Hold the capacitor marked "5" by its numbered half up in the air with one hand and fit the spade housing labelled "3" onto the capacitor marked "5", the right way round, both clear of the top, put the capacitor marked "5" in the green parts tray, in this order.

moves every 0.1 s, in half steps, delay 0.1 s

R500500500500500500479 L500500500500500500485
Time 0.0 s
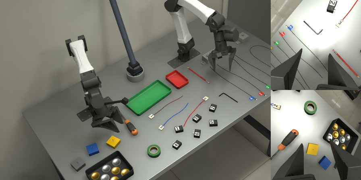C546 R449833508530588464486466407075 L576835593514594469408524532075

R507496508503494499500 L498500495499508497500
R517488518505482498500 L499498486501518494500
R531478532511468497500 L497496471501534489500
R545468544517454493500 L496492457500550482500
R551462554519448490500 L495490450499558477500
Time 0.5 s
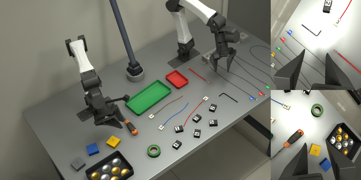C546 R453831513536589474499472404054 L575835589513594468416527547060

R551458561520444488500 L492490446499560477500
R552458564520444488500 L491494448499560477500
R556456566521444486500 L491496448499562477500
R556456566522446484500 L491498448499562477500
R552454568521446482500 L491498448498562474500
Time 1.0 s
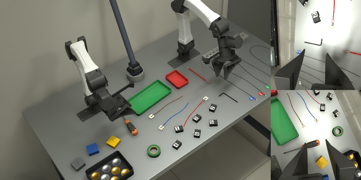C546 R467821530550586514546488412054 L572835577512591461462540583060

R554452569522448480500 L490500450498560474500
R559448572523448478500 L489502449498560474500
R558450567523454478500 L490504445498560474500
R551456561522462480500 L490504445498560474500
R542466549518470483500 L490506445496560473500
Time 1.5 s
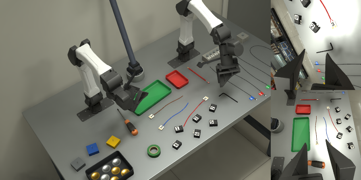C546 R480810546550571549576491435054 L569836566510589455516543589060

R532474537514478487500 L489510444496560473500
R522484523509486491500 L487512443494560472500
L485512442494560472500
L483510441494560472500
R504494500 L483510441494558472500
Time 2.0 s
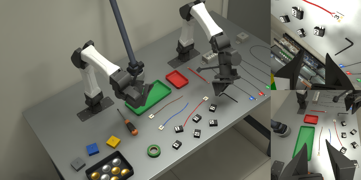C546 R484807552548565559582491443054 L566839554506585448566535566060

L484510440494558469500
L484512437494558469500
L481512433494558469500
L480512435493556471500
L480512440492552473500
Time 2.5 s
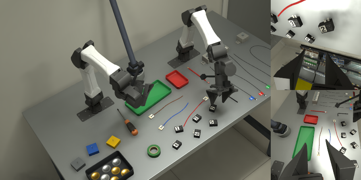C546 R484806551549565558582491443054 L562841541502582443594518529060

L480512444491546475500
L481510454492536480500
L485506465495528484500
L491504475497518489500
L495502484
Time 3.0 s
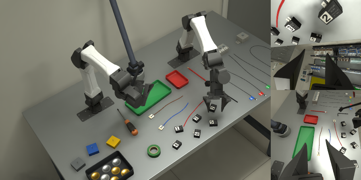C546 R484806551549565558582491443054 L558844532497580440600502497060

hold
hold
L499518488
L496536486499500497500
L492550485500502496500
L491558486499502497500
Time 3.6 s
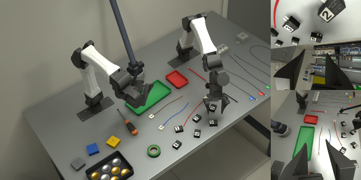C546 R484806551549565558582491443054 L558847529498579439600499496060

L495562488
L497564494501500498500
L496556498
L495544502
L495530502
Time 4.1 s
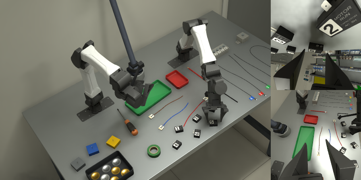C546 R484806551549565558582491443054 L557858527499578437600498495060

hold
hold
hold
L498516504504500502460
L498516504504500502460
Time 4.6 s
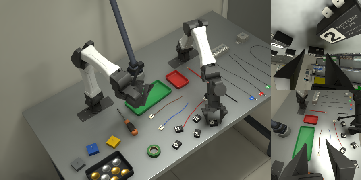C546 R484806551549565558582491443054 L557859526499578437600498495059

L496514503503500499460
L496512503503500499490
L498512504502500501490
L498512504502500501490
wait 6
L492486507500504500500
L483458511496512498500
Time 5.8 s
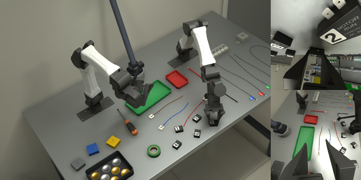C546 R484806551549565558582491443054 L556859527498578437600498494037

L464422522487528495500
L445398527475544491500
L435396529465554488500
L433412528462556487500
L434434531460556486500
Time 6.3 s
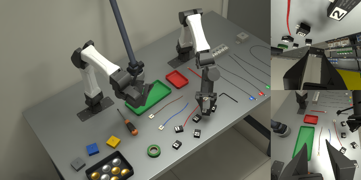C546 R484806551549565558582491443054 L545839533480565427591486462037

L434450531461554484500
L436456532461552484500
L436456532459552483500
L436454532456550481500
L436456532453548482500
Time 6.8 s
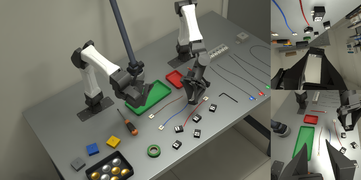C546 R484806551549565558582491443054 L529830541454545424564458436037

L436460532451548481500
L436464532451546481500
L435466533449546482500
L437468534449544482500
L438468535449542482500
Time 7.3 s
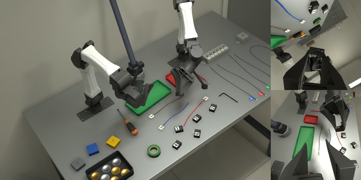C546 R484806551549565558582491443054 L514822548431525432530425442037

L438466535446542483500
L438466535445540484500
L438468535445538484500
L437470537442538485500
L440474536444538486500
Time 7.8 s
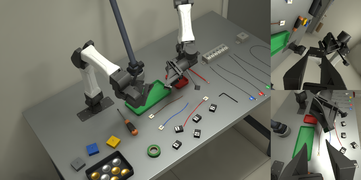C546 R484806551549565558582490443054 L501816555415510448506404472037

L446484533450534487500
L456490529460526490500
L467496523470520493500
L476498519478516495500
L485500512486510497500
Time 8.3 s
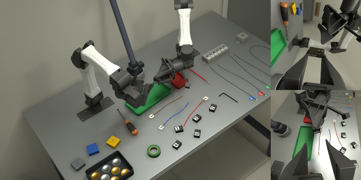C546 R484806551549565558582490443054 L491811561406502467496400507037

hold
hold
hold
R509508509504498502500
R517520520505498503500
R523532530506498506500
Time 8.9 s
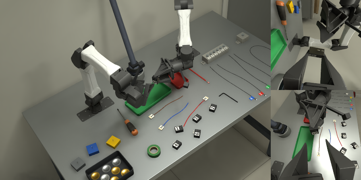C546 R485807552548565559582491443054 L490811562405501469495401511037

R525538534508496506500
R526536536
R525532534505498503500
R520524531
R514512525501498498500
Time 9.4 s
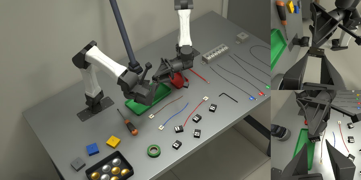C546 R491816560544565562583496445054 L490811562405501469495401511037

R507506517
hold
hold
hold
R498496504501500498460
R498496504501500498460
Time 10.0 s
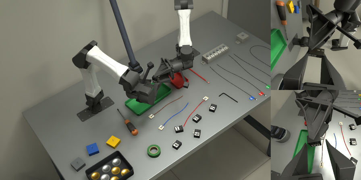C546 R492817562544564563584496446054 L490811562405501469495401511037

R500496504501500498460
R498496504501500498472 L498504504
R498496504
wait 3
L498504504500502500519
hold
hold
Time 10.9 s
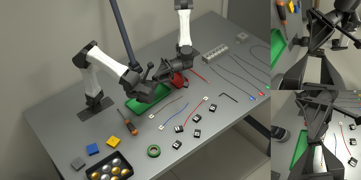C546 R492817562544564563584496446027 L490811562405501469495401511050

hold
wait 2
L524502510498500499500
L550504517502494501500
L575510521515482501500
L585516520528470503500
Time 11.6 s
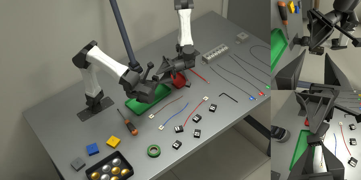C546 R492817562544564563584496446027 L494811563405501467495401511056

L583524514540464505500
L572536509552464509500
L566540503557466512500
L564536500559464513489
L563528497555464511500
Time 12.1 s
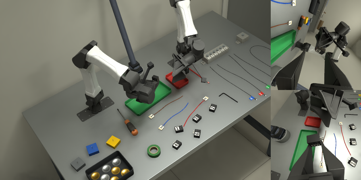C546 R492817562544564563584496446027 L515820566419515444504405469056

L560526498553464510500
L560526498553464510500
L559530500553464510500
L560534498555464511500
L559538500558464510500
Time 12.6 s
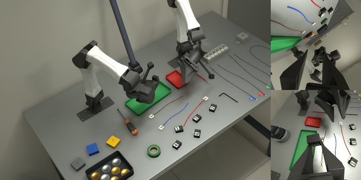C546 R492817562544564563584496446027 L527827567434536434524427436045

L562538499558464510500
L562540499557464508500
L564544500557464508500
L561546500557464508500
L555546502553468507500
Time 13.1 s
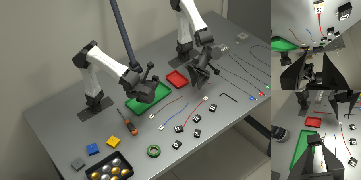C546 R492817562544564563584496446027 L543839567450565443553471420045

L544542503543474505500
L535538503532480503500
L524532501521486502500
L515522501513492500500
hold
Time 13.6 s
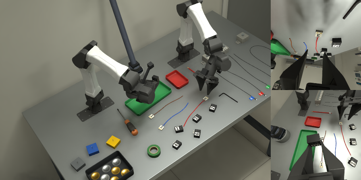C546 R492817562544564563584496446027 L551848567456578455567495426045

hold
hold
L500518500503498504500
L499536502
L498552504503496504500
L498556508504496505500
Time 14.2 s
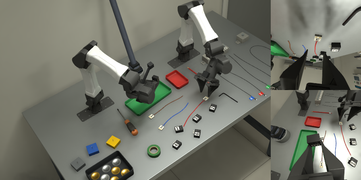C546 R492817562544564563584496446027 L551851567456578456568497426045

L500550509503496506500
L501538507
L500524504
hold
hold
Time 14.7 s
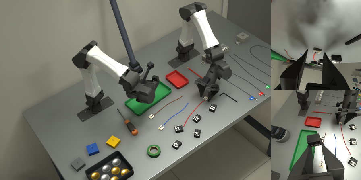C546 R492817562544564563584496446027 L552860568455578456569499428045

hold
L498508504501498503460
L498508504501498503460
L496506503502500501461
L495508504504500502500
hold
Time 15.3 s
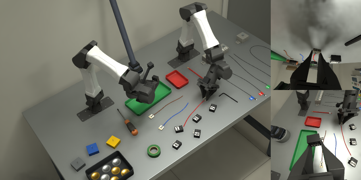C546 R492817562544564563584496446027 L552860568456578455569498428019

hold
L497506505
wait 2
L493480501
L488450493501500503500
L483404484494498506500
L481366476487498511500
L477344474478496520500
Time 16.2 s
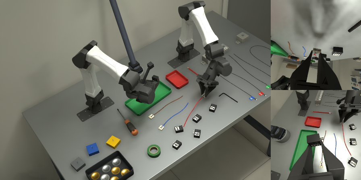C546 R492817562544564563584496446027 L549850567453576455570501429020

L473346479474492527500
L463376489484478526500
L457408495497462519500
L456436497503450515500
L454456498503444515500
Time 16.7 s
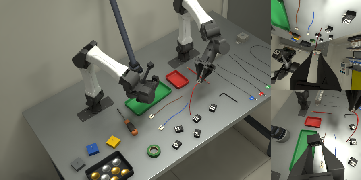C546 R492817562544564563584496446027 L541821563452562438582507443019

L457472500500442521500
L460480499496440525500
L462484500490442531500
L462484500485444537500
L462484500480450542500
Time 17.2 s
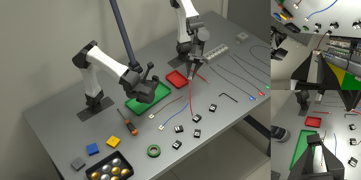C546 R492817562544564563584496446027 L530814562477551417595530492019

L464486499477454544500
L465488497475458548500
L465488497473462551500
L463488496471468555500
L464488495471472555500
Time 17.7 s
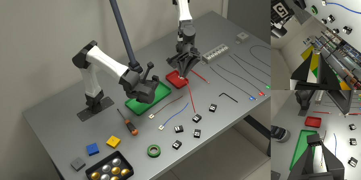C546 R492817562544564563584496446027 L522811562493526404573567513019

L463488494472476558500
L463488494471478559500
L460488490468482560500
L458492485471486559500
L457496482476490553500
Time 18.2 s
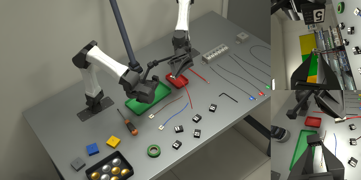C546 R492817562544564563584496446027 L512808559504500400529596502019

L458496480479492543500
L462498478486496531500
L470502480492498519500
L481498485495498509500
hold
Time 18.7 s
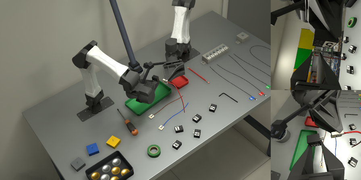C546 R492817562544564563584496445027 L504809554509493401507600494019

hold
hold
hold
hold
hold
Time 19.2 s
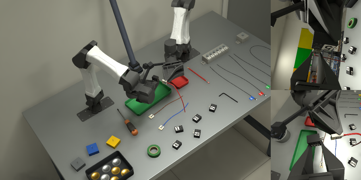C546 R492817562544564563584496446027 L504809554509493401507600493019

hold
hold
hold
hold
hold
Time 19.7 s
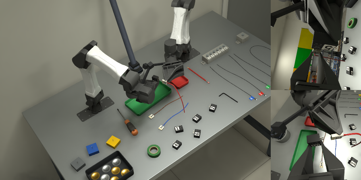C546 R492817562544564563584496446027 L504809554509493401507600493019

L494490503
L490494511497498505500
L488494514499496506500
L488496514
L493496510498498504500
hold
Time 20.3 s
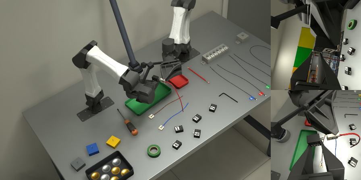C546 R492817562544564563584496446027 L501808556511493401504600493019

hold
hold
L500506504500500500500
L497508505499500497500
L495508504
L495508504
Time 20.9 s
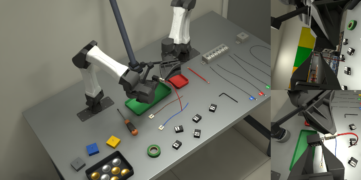C546 R492817562544564563584496446027 L501809557511492401505600492019

L495508504
L495506504501502498500
R505496498500502496500 L488508505501506498500
R510494494498504495500 L477510508501510498500
R515492488497504492500 L465510511502518496500
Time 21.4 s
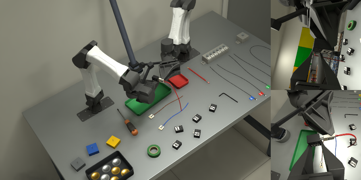C546 R492817562544564562583496445027 L500809557511491401504600492019

R520492483497506489500 L452512513502524496500
R522492484 L451512515503524495500
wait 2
R536490467491510484500 L417508529500542496500
R550486452486516479500 L382508544500558496500
R563482436485522476500 L347510562500576491500
R576478420484526471500 L315514581499594488500
R588472406481532467500 L288518601501610485500
R596468395480536465500 L267522619500624482500
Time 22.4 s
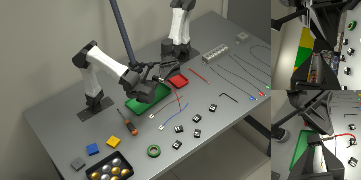C546 R493817561545564562583495444027 L498808558508490401505599490019

R598466391 L266524623502626483500
R598464391478534461500 L268524622
R605456388470532450500 L271528621506624489500
R611448384464528440500 L272530619507624495500
R611444384462528439500 L272532619508624493500
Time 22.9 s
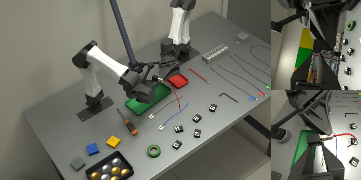C546 R493817561546564562582496444027 L497808558507490401505599490019

R610444386468530445500 L272538619508624489500
R604450390477534454500 L271542621508624481500
R599456394484538462500 L271544621508624477500
R599458394484538462500
R603456391479534457500 L274544620
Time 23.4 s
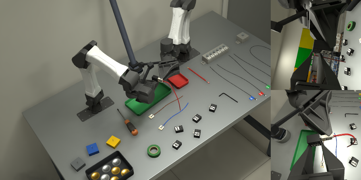C546 R492817562545564562582498443027 L497809558506490401506599490019

R606448389470530446500 L274542620511624488500
R614440384463526437500 L275542618513624493500
R614438384462526435500
R610440386467530442500
R605448391477534454500 L275544618509622482500
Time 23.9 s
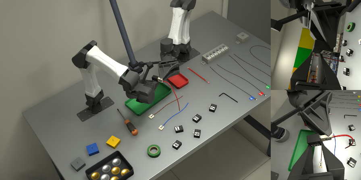C546 R493817561546564561583493445027 L497808558506490401503599490019

R597456398482536461500 L282544613507618479500
R583464415484528467500 L317538589507598483500
R571470434483520468500 L353530565507578490500
R569472437483518468500 L358530559507574490500
L358528559507574490500
R570472435 L358528559
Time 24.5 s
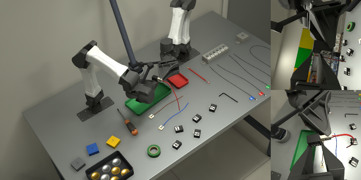C546 R492817562545564562583496444027 L497809558507490401506599491019

hold
R574470433481520467500 L351530564507578490500
R589466413480528465500 L316538586509598487500
R603460396481536463500 L284548610511618483500
R604458392480536460500 L276550615512622481500
R604458392 L278550616511622483500
R609450388469530447500 L279550614514622487500
R614442386462526439500 L279550614515620492500
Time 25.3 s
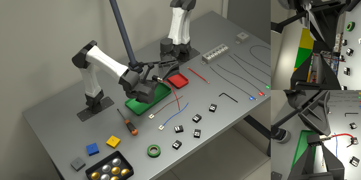C546 R493817561545564562582498443027 L497809559506490401506599490019

R615440384461526437500 L279550614515620492500
R612440387467528442500
R608448390474532450500 L279548614511622483500
R600456397480534460500 L285548611510618481500
R583466415482526466500 L321540586508596484500
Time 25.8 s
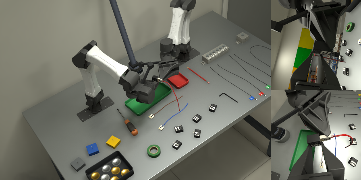C546 R493817561545564562582496443027 L497809559506491401504599491019

R572474432483520468500 L356534562508576489500
R569476434483518468500 L364532557508572489500
R570476435
L362530556
hold
R567476438484518471500 L370528553507570490500
R549484458487512477500 L409522536506550492500
R529492479494506486500 L453512516505526496500
R510498498498500495500 L496506503503504499500
R492500516504494502500 L532500494502484501500
R482500525506492506500 L549496492499476502500
R479500523 L549496492499474502500
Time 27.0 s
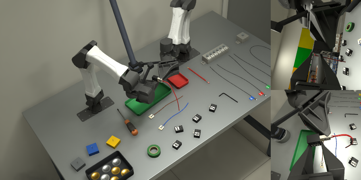C546 R492817563544565563584497445027 L499809558511492401504600492019

R491498513504496502500 L527496496499486502500
R504496502501500498500 L502498501500500500500
R504494500501500498500 L497500501500502500500
L499500502
hold
hold
L502500501500500500516
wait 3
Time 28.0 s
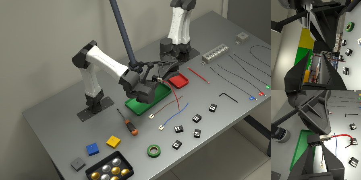C546 R492817562544565563584496445027 L499809558510492401504600492035

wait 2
L498502526
L497504548501500498500
L505502555508504484500
L516496542516508470500
L523490526522512462500
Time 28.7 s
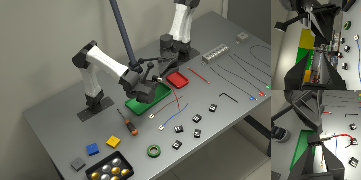C546 R492817562544565563584496445027 L500808567507495400513599496035

R504496502499498497500 L527492510529514459518
R499496502489494494500 L530484500531514462500
R494496503478486491500 L531476496531516467500
R486494504462476487500 L532474494531518471500
R481492506450468483500 L534474495531520476500
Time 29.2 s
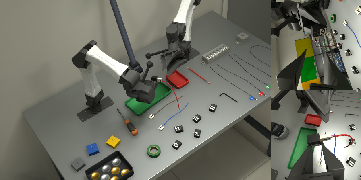C546 R490818563541571557588487454027 L507806567495521402544588517053

R478492507445464480500 L534476495531520480500
R476492508443464479500 L533480493531520485500
R474494507445464480500 L529482493527518492500
R478494504445464480500 L525486495522514496500
R480494503441464478500 L520488497517512498500
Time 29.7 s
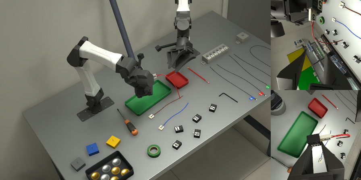C546 R484819564539586533592461494027 L514802566484545412557577529053

R480496503442466476500 L514490496512508499500
R478500504442468476500 L508492497507506499500
R473506504442468481500
R473510504441470483500
R474514502441472483500 L501496498500500500500
